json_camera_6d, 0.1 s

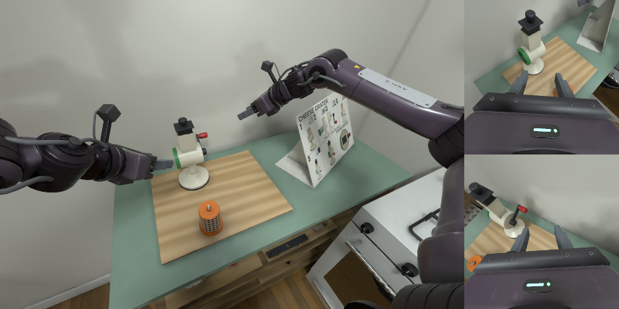R 48 -147 647, -65 22 73, 53 -56 64, 52. L -186 15 463, 29 2 96, 93 25 -29, 56. Base. Camera 599, 0 -75 -66
{"right": {"position": [0.048, -0.147, 0.647], "rotation": [-0.545, -0.802, -0.246, 0.532, -0.557, 0.637], "gripper": 0.052}, "left": {"position": [-0.186, 0.015, 0.463], "rotation": [0.244, -0.968, -0.056, 0.925, 0.249, -0.286], "gripper": 0.056}, "base": [0.000, 0.000, 0.000]}

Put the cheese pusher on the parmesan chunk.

{"done": true}
